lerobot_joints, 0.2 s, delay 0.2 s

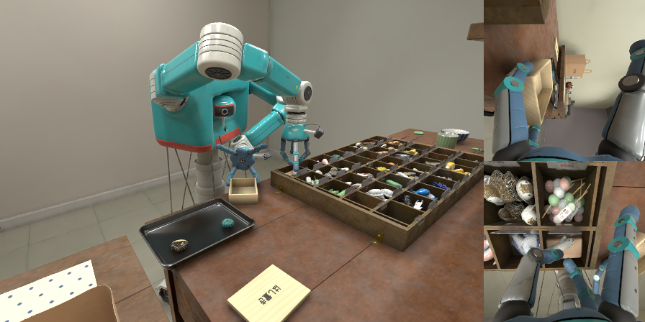R joints 103 51 -100 107 100 -71 -126, 442 -173 78, 2 -7 -100, -95 -31 1, 5, tips 0 -11 121, 93 0 112, 0 7 120, -95 0 109. L joints 86 -5 -107 96 -32 -62 -14, 305 -263 68, 44 -90 -4, 65 28 71, 126, tips 0 98 105, 66 0 124, 0 -66 124, -102 0 102. Torso joints 372. Camera 625 -924 373, -41 84 -35, 90 43 -3
{"right_j1.pos": 103.4, "right_j2.pos": 51.3, "right_j3.pos": -100.2, "right_j4.pos": 107.3, "right_j5.pos": 100.1, "right_j6.pos": -70.6, "right_j7.pos": -125.8, "right_grip.pos": 4, "right_thumb_x.pos": 0.0, "right_thumb_y.pos": -11.2, "right_thumb_z.pos": 121.2, "right_index_x.pos": 92.9, "right_index_y.pos": 0.0, "right_index_z.pos": 111.5, "right_middle_x.pos": 0.0, "right_middle_y.pos": 6.8, "right_middle_z.pos": 120.1, "right_ring_x.pos": -94.6, "right_ring_y.pos": 0.0, "right_ring_z.pos": 109.5, "left_j1.pos": 85.7, "left_j2.pos": -4.5, "left_j3.pos": -107.3, "left_j4.pos": 95.6, "left_j5.pos": -31.7, "left_j6.pos": -62.5, "left_j7.pos": -14.0, "left_grip.pos": 100, "left_thumb_x.pos": 0.0, "left_thumb_y.pos": 98.3, "left_thumb_z.pos": 105.3, "left_index_x.pos": 65.9, "left_index_y.pos": 0.0, "left_index_z.pos": 124.0, "left_middle_x.pos": 0.0, "left_middle_y.pos": -65.9, "left_middle_z.pos": 124.1, "left_ring_x.pos": -102.4, "left_ring_y.pos": 0.0, "left_ring_z.pos": 102.1, "t1.pos": 372.3}

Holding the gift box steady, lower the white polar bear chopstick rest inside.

{"right_j1.pos": 103.0, "right_j2.pos": 50.6, "right_j3.pos": -100.0, "right_j4.pos": 105.8, "right_j5.pos": 100.4, "right_j6.pos": -70.5, "right_j7.pos": -125.8, "right_grip.pos": 11, "right_thumb_x.pos": 0.0, "right_thumb_y.pos": -13.5, "right_thumb_z.pos": 122.9, "right_index_x.pos": 94.7, "right_index_y.pos": 0.0, "right_index_z.pos": 109.7, "right_middle_x.pos": 0.0, "right_middle_y.pos": 14.1, "right_middle_z.pos": 123.2, "right_ring_x.pos": -95.9, "right_ring_y.pos": 0.0, "right_ring_z.pos": 108.5, "left_j1.pos": 85.7, "left_j2.pos": -4.5, "left_j3.pos": -107.4, "left_j4.pos": 95.5, "left_j5.pos": -31.7, "left_j6.pos": -62.5, "left_j7.pos": -14.0, "left_grip.pos": 100, "left_thumb_x.pos": 0.0, "left_thumb_y.pos": 98.1, "left_thumb_z.pos": 105.5, "left_index_x.pos": 62.0, "left_index_y.pos": 0.0, "left_index_z.pos": 125.0, "left_middle_x.pos": 0.0, "left_middle_y.pos": -62.4, "left_middle_z.pos": 125.0, "left_ring_x.pos": -102.7, "left_ring_y.pos": 0.0, "left_ring_z.pos": 102.1, "t1.pos": 372.3}
